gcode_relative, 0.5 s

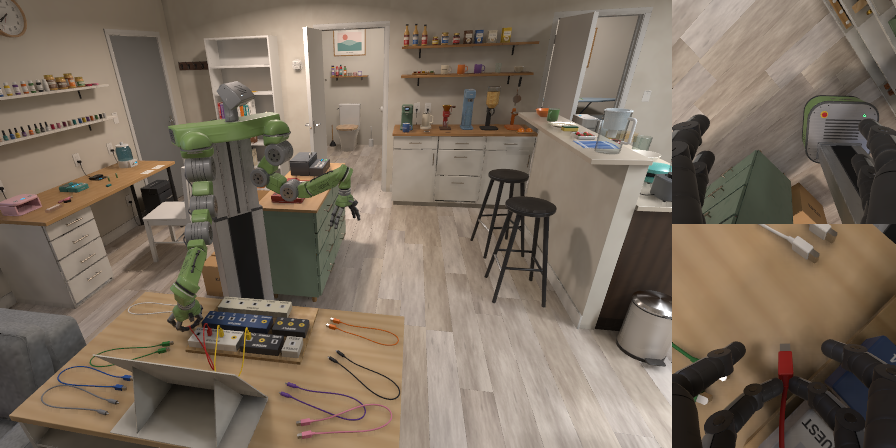R 438 -467 835, -45 -1 -89, -2 100 0, 66, tips 18 -41 147, 18 41 147, -18 11 146, -18 -8 144. L 363 385 982, 0 0 -100, 0 -100 0, 126, tips 18 74 147, 18 -74 147, -18 -74 147, -18 74 147. Base. Camera 1707 -677 1775, -73 54 -43, 61 79 -4

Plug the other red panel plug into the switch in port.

T1 G91 G1 X-1.0 Y13.7 Z105.5 A0.3 B-21.6 C11.6 S66.3
T2 G91 G1 X-0.3 Y0.3 Z0.0
